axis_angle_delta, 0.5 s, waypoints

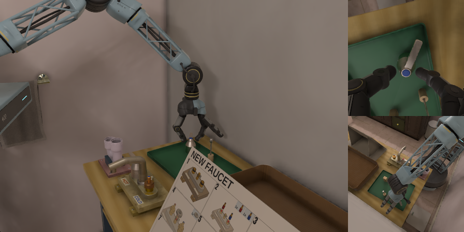R 813 177 875, -1 0 -100, 99 11 -1, 37, tips 0 -31 175, 30 125 157, 0 29 178, -30 124 158. Camera 597 -1047 1453, 11 93 -36, 99 -12 -1

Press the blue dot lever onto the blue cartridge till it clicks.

position: 0.0 0.0 -0.5; rotation: 0.59 -0.80 0.05 0.1; gripper: 3.1; thumb: 0.0 0.4 0.0; index: 0.0 -0.1 0.0; middle: 0.0 -0.4 0.0; ring: 0.0 0.1 -0.1
